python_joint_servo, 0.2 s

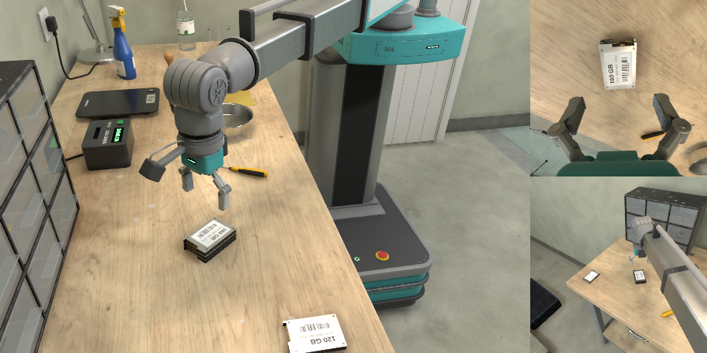R joints 41 230 151 0 -90 7, 697 -571 101, 0 0 -100, -75 -66 0, 70. Torso joints 677. Camera 1270 -571 528, -82 14 -56, 17 99 0
arm.servo_j([0.723, 0.230, 0.151, 0.000, -1.564, 0.120])
arm.gripper.move(0.070)
torso.move(0.677)

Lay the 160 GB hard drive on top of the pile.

finish()
